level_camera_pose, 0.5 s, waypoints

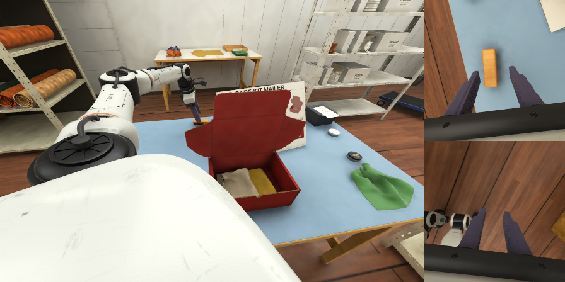R 468 345 -234, 0 100 0, 45 0 -89, 35. L -74 439 736, 21 96 21, 7 20 -98, 59. Base. Head 60 40. Camera 506, 0 64 77, 100 0 0
R617586192500600500545500411035 L481610434521596521507520402059 B500500500 E500500

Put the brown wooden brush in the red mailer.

R617586192500600500544500410034 L483618437523595519502520402052 E497501
